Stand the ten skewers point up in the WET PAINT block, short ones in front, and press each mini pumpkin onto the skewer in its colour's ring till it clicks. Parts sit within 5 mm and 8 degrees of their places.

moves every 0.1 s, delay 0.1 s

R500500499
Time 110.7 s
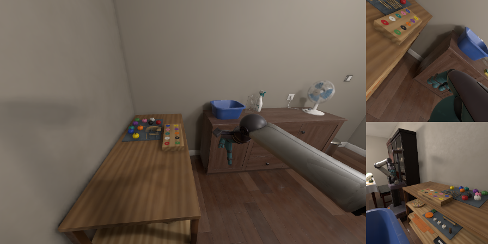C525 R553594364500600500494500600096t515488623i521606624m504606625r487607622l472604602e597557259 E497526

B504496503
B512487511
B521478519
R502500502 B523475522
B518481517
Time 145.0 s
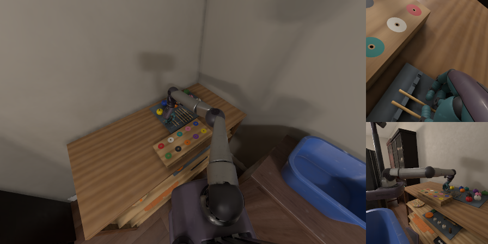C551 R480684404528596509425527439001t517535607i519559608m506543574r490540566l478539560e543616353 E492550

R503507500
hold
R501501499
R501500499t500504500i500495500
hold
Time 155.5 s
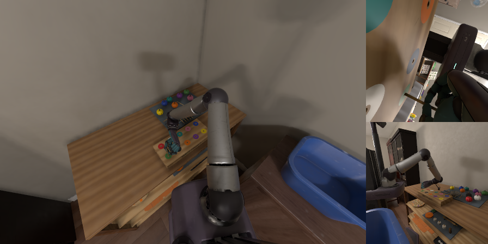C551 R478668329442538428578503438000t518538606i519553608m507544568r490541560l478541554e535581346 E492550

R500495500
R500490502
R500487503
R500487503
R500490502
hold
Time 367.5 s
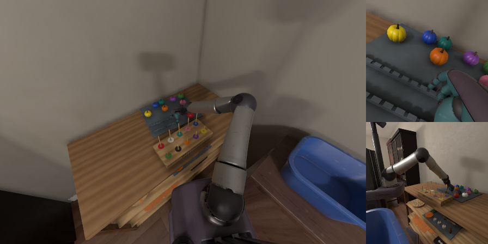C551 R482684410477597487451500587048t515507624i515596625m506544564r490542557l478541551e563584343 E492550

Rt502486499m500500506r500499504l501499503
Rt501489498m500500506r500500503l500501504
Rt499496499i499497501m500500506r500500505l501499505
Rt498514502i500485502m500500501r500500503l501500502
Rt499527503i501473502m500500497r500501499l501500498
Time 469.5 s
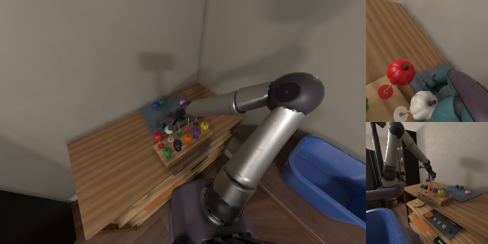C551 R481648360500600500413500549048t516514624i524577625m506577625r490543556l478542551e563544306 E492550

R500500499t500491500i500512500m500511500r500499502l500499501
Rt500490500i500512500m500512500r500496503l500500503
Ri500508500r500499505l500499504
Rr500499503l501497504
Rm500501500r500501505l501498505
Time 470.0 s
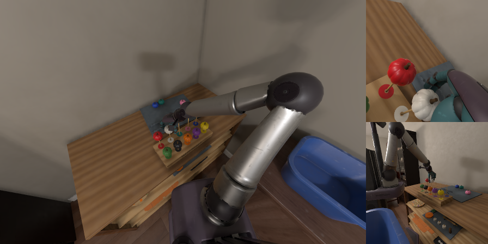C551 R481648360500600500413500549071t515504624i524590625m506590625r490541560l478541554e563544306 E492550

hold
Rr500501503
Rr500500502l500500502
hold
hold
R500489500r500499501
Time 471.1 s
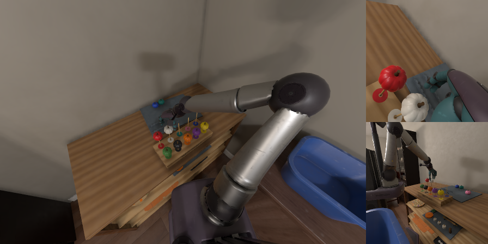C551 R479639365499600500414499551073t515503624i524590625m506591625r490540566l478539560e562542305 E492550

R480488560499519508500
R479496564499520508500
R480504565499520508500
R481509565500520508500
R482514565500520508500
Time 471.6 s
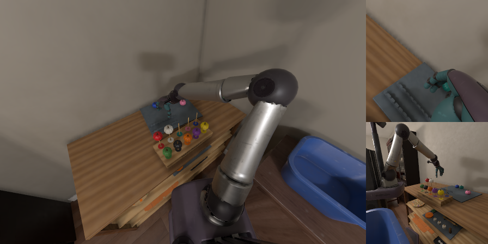C551 R470636389489599499430493571073t515503624i524590625m506591625r490540566l478539560e551547317 E492550

R484517565500520508500
R485520564500520507500
R486523564500520507500
R487525563500520507500
R488527562500520508500
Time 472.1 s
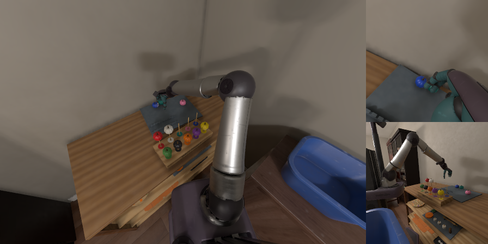C551 R463643415479598502453489587073t515503624i524590625m506591625r490540566l478539560e536556330 E492550

R489528562500521508500
R491530561500521508500
R492532560500522508500
R494534558500522508500
R496535554500522508500
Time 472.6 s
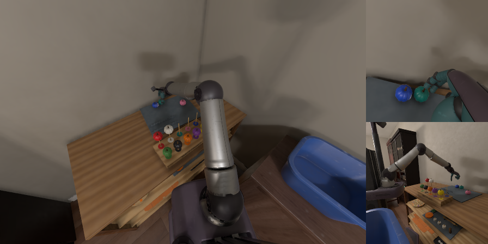C551 R459655439470595507480487597073t515503624i524590625m506591625r490540566l478539560e520573341 E492550

R497534548500521508500
R497530537501517507500
R497525526501513505500
R498517514
hold
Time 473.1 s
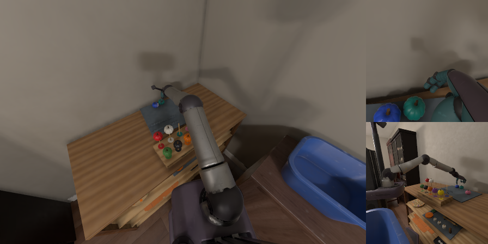C551 R456667456464592514505487599073t515503624i524590625m506591625r490540566l478539560e508592345 E492550

hold
hold
hold
hold
R500508502
R498517505
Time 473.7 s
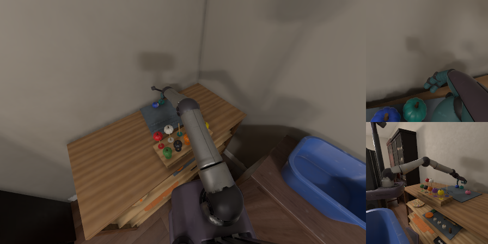C551 R456669457464592516507486599073t515503624i524590625m506591625r490540566l478539560e507593346 E492550

R496527507
R494529507
R494527506
R495521504
R497513502
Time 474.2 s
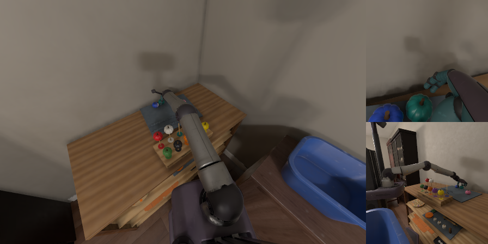C551 R454679460464592515507486599073t515503624i524590625m506591625r490540566l478539560e506607348 E492550

R499506501
hold
Rt500506500i500495500m500495500
hold
Rt499506500i500495500m500495500
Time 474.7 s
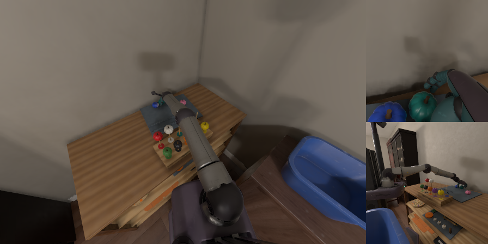C551 R453681461464592516507486599067t516505624i524588625m506588625r490540566l478539560e505610348 E492550

Rt499505500i500495500m500495500
Rt500505500i500495500m500495500
Rt500505500i500495500m500495500
Rt500504500i500495500m500495500
Rt500504500i500495500m500495500
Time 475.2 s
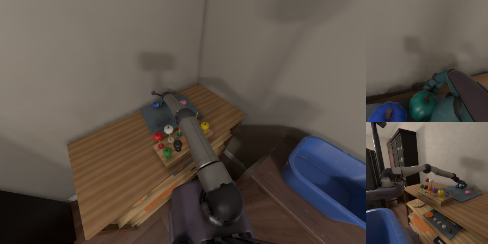C551 R453681461464592516507486599053t515513624i524580625m506581625r490540566l478539560e505610348 E492550

Rt500499500i499500500m500495500
Rm500495500
Rt500504500i499498500m500499500
Rt501513499i500494499m500498499r500500498l501500498
Rt501520498i500491499m500495499r500500497
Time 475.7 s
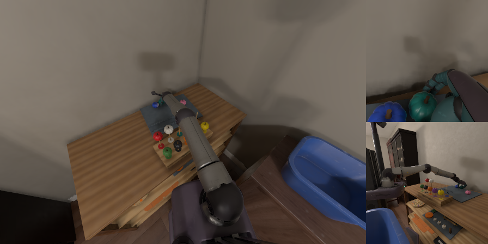C551 R453681461464592516507486599051t515512624i523579626m506576625r490540566l478539560e505610348 E492550

Ri500491499m500493498l501501497
R501498498t501518497i499489499m500491498r500500497
R501493498r500500497l501500497
R501486498l500500498
R501479499r500500497l500500498
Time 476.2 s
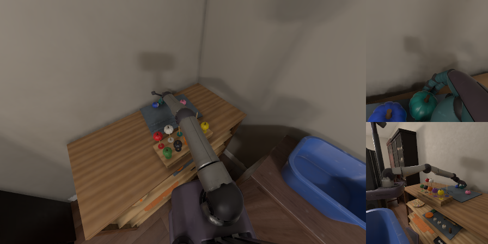C551 R453681461464592516507486599048t515514624i524578626m506576625r490540561l479540556e505609348 E492550

R501476499l500500498
R501481499
R501489499r500501498l500501498
hold
hold
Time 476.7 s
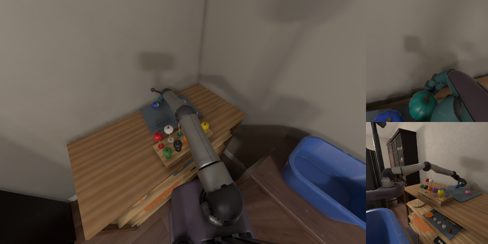C551 R453674461464592516507486599048t515514624i524578626m506576625r490541558l479540553e505604347 E492550

Rr499501499l500501498
hold
R503494495500498501500
R505487488500495501500r500501499
R510478476500491500500e527454498
R516471462500487500500
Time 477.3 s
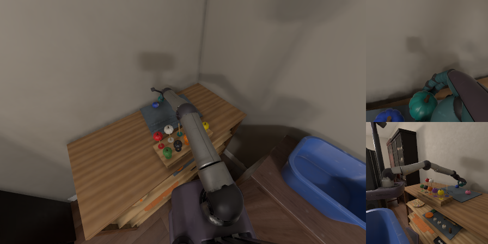C551 R454671458463592514504486599048t515514624i524578626m506576625r490542556l478542551e509598347 E492550

R521468450500485500500
R524467442500484500500
R526468438500484500500
R528469437500484500500
R529470437499485500500
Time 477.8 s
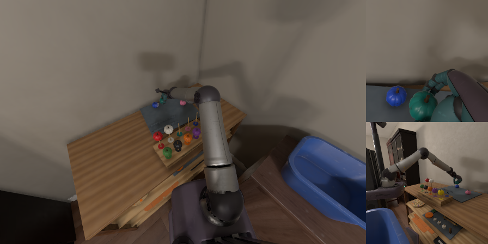C551 R463659437461592507484486598048t515514624i524578626m506576625r490542556l478542551e530572341 E492550

R530470438499485500500
R530471438499486500500
R531472438499486500500
R532473438499486501500
R532474438499486501500
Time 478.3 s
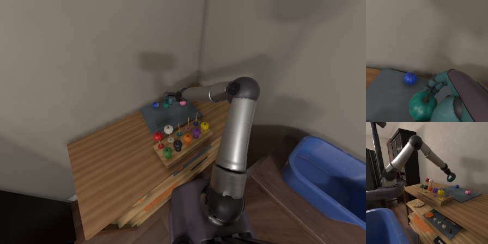C551 R475648413461592500466486593048t515514624i524578626m506576625r490542556l478542551e555560330 E492550

R532474438499486501500
R532475438500486500500
R532477438500485500500
R532479438499485500500
R529483443499485500500
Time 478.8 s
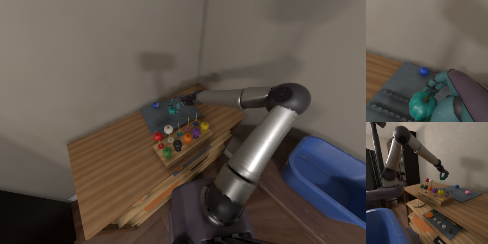C551 R487639388462592492449486585048t515514624i524578626m506576625r490542556l478542551e579557314 E492550

R524488450499486501500e547515467
R519495461499488501500e538518477
R514503472499491501500e529518487
R509506482499494500500e518514494
Re510509498
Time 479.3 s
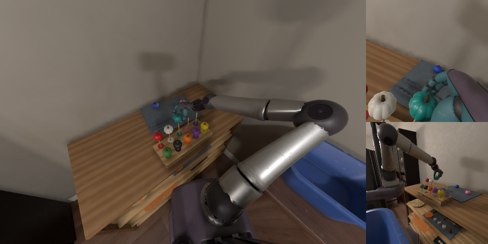C551 R495638373463592486437486576048t515514624i524578626m506576625r490542556l478542551e592562304 E492550

R502503495
hold
hold
hold
R499503499
R498508499
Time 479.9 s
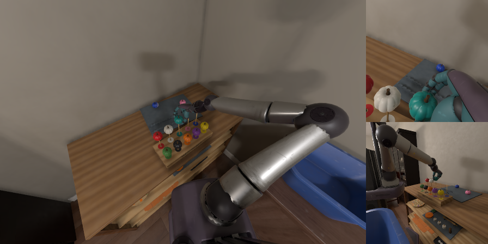C551 R495639372463592485436486575048t515514624i524578626m506576625r490542556l478542551e594563304 E492550

R498511498
R499513498
R500513498
R502513499
R502513500
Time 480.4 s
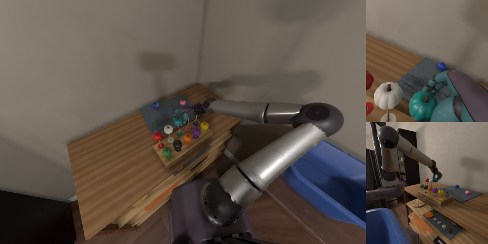C551 R495644372463592485436486575048t515514624i524578626m506576625r490542556l478542551e594565307 E492550

R502512500
R501511499
R501509499
R500506499
R500503499
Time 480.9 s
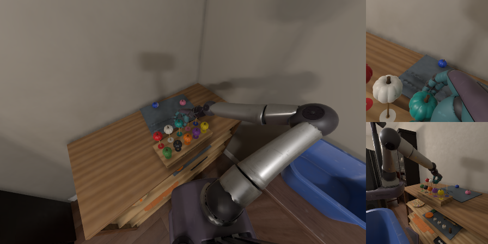C551 R495648372463592485436486575048t515515624i524578626m506576625r490542556l478542551e594567308 E492550

hold
hold
Rt501514499i499492499m500494499
Rt500505500i499497500m500498500
Rt500499500i500501500m500501500
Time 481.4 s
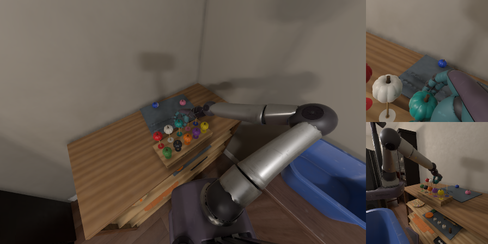C551 R495648372463592485436486575048t516514624i524578626m506576625r490542556l478542551e594567308 E492550

Rt499497500i500503500m500503500
Rt500495500i500506500m500505500
Rt500488500i500512500m500514500r500500503l500499504
Rt500491500i500509500m500512500r500499504l500499503
Rm500508500r500500505l501498506
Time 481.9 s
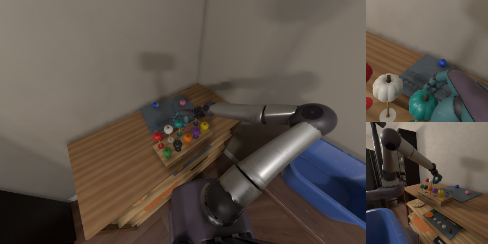C551 R495649372463592485436486575070t516504625i524590626m507589625r490542559l478541553e594567308 E492550

Rt499499500r500500504l500500503
Rr500500504l500500503
Rr500500502l500500502
Rr500500502
hold
Rr500499501l501500501
Rr500499501
hold
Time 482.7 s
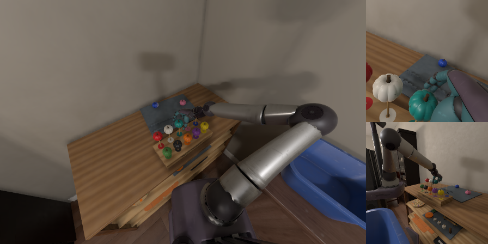C551 R495649372463592485436486575073t515503625i524590626m507591625r490540566l478539560e594567308 E492550

Rr500499501l500499501
hold
hold
R499500499
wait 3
R502489501
R504477505500502499500
R506461514501505497500
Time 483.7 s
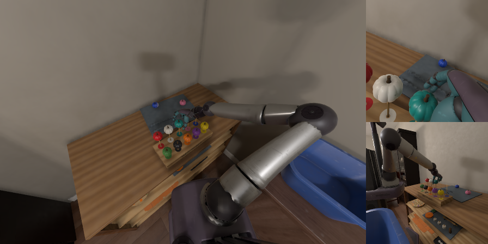C551 R496646372463592485436487576073t515503625i524590626m507591625r490540566l478539560e594566307 E492550

R506453523501509494500
R506455536501513491500
R505462548500516490500
R503476558500517489500
R502489564501517489500
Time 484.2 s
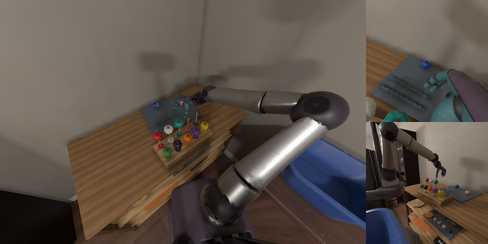C551 R498631387472595491448493585073t515503625i524590626m507591625r490540566l478539560e579551305 E492550

R502502566502516489500
R502511565502515490500
R502519564502514490500
R501525562501513491500
R501530561501513491500e458523544
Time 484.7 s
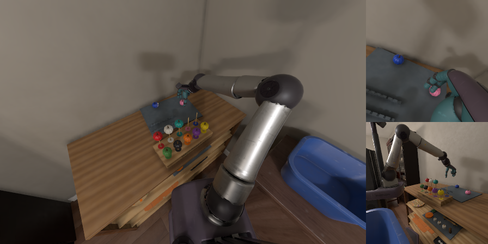C551 R499635414483599496466498594073t515503625i524590626m507591625r490540566l478539560e560551319 E492550

R501534560501513491500e459529544
R501537558502512491500
R501539557502512492500
R501541556502511492500
R501543555501511492500
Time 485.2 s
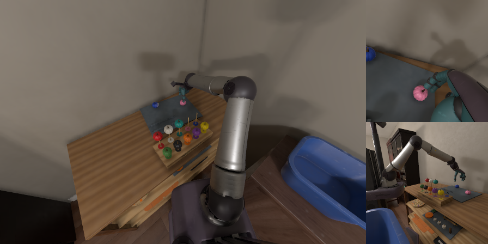C551 R500649437494600499482500598073t515503625i524590626m507591625r490540566l478539560e544564336 E492550

R501544552501508494500
R501544548501506495500
R502540538
R503533527
R503522514
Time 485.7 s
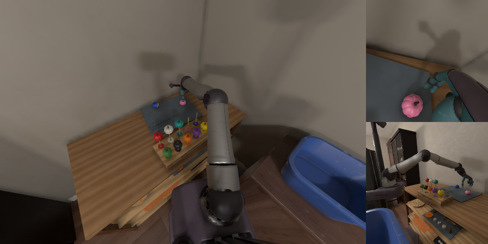C551 R500664455500600500490500599073t515503625i524590626m507591625r490540566l478539560e534586348 E492550

R502512506
R501505501
hold
hold
hold
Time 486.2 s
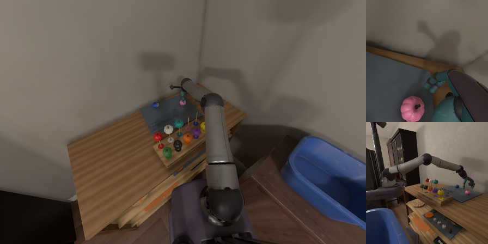C551 R501668457500600500490500600073t515503625i524590626m507591625r490540566l478539560e533589349 E492550

R501509500
R501519501
R501528502
R501532502
R501529502
R500524501
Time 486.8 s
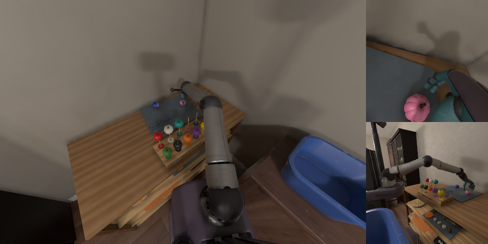C551 R501676458500600500490500599073t515503625i524590626m507591625r490540566l478539560e532596351 E492550

R500515500
hold
hold
Rt500504500i500496500m500495500
hold
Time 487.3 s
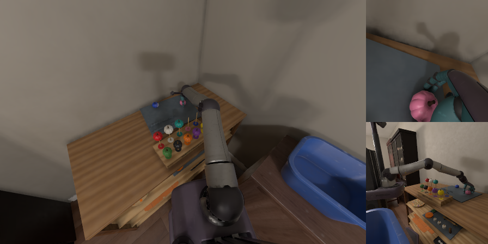C551 R501681458500600500490500600072t515503625i524590626m507590625r490540566l478539560e532599352 E492550

Rt500504500i500496500m500495500
Rt500504500i500496500m500495500
Rt500504500i500496500m500495500
Rt500504500i500496500m500495500
Rt500504500i500496500m500495500
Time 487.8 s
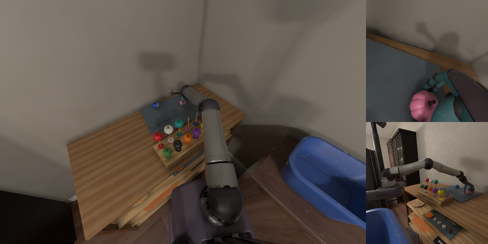C551 R501681458500600500490500600058t515509625i524583626m506582625r490540566l478539560e532599352 E492550

Rt500504500i500495500m500495500
Rt500504500i500495500m500495500
Rt500499500i500495500m500501500
Ri500494500m500501500
Rt500501500i500499500m500499500
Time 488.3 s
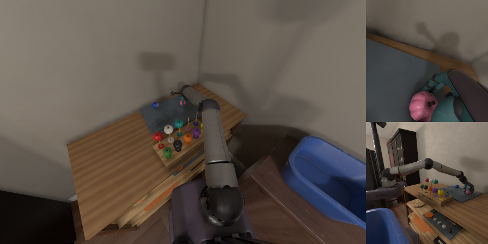C551 R501681458500600500490500600052t515511625i524577626m506579626r490540566l478539560e532599352 E492550

Rt501510499i499498499m500495499r500500499l501501499
Rt501517498i499495499m500492498r500500497l501500497
R501498499t501519498i499492499m500491498
R500493499r500500497l501500497
R500486499t501518498i499490499m499489498r500500497l501500497
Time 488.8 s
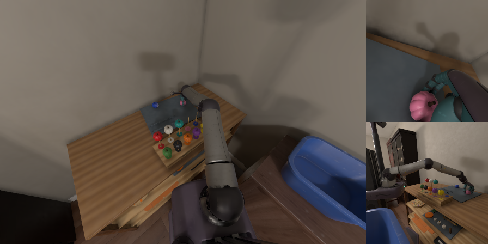C551 R501681458500600500490500600049t515513624i524576626m507577625r490540563l479539557e532599352 E492550

R500479499
R501476499r500500497l500500498
R501481499
R501489499t501519497i499491498m500491497r500501497l500501498
hold
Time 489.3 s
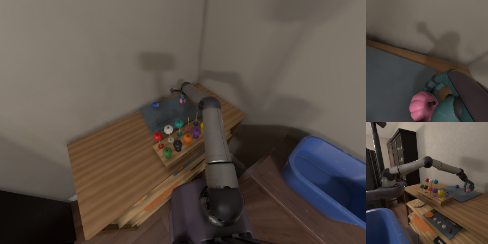C551 R501674458500600500490500600048t515513624i524576626m506576626r490540559l479539554e532595351 E492550

hold
Rr499501498l500501499
hold
hold
Rr500502499l500501499
R501498499
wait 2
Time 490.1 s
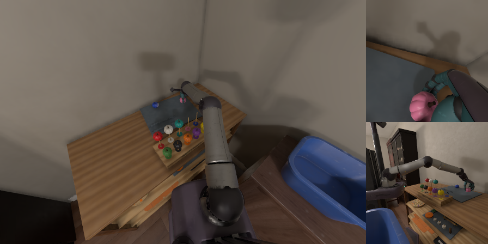C551 R501674459500600500490500600048t514513624i524575625m506576625r490543556l478542551e532594351 E492550

R502490492500497500500
R502481482500494500500e517475493
R503470467500490500500
R505465453500487500500
R506462443500485500500
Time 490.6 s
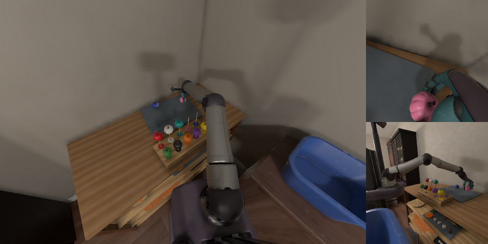C551 R501668453500600500483500599048t514513624i524575625m506576625r490543556l478542551e539582346 E492550

R507463437500485500500
R508464434499486500500
R509465433499487500500
R509465433499487501500
R509466433499487501500
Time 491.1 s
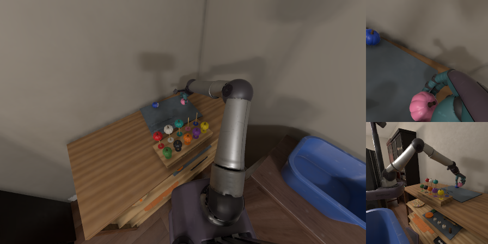C551 R504654429500600501465499594048t514513624i524575625m506576625r490543556l478542551e552559330 E492550

R510467433499487500500e537467452
R510468433499486500500e536471451
R510470432499486500500e536475449
R509472433499486500500e534479449
R508478438499486500500e532486453
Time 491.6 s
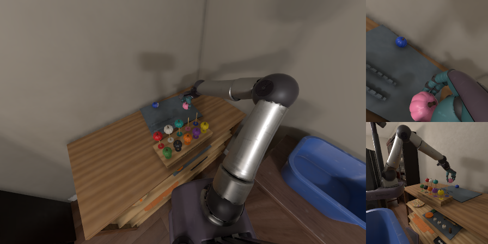C551 R508641403500600501449499586048t514513624i524575625m506576625r490543556l478542551e565547310 E492550

R506484446499487500500
R505495459499489501500
R503503471499492501500
R502506484499495501500
hold
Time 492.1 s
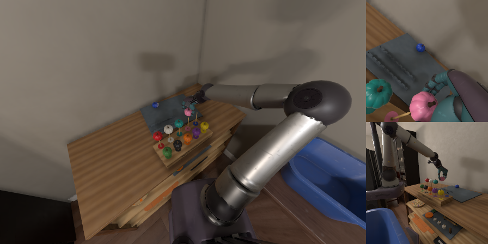C551 R510637385500600500436500577048t514513624i524575625m506576625r490543556l478542551e574545300 E492550

hold
R500500498
hold
hold
R499504498
R499508498
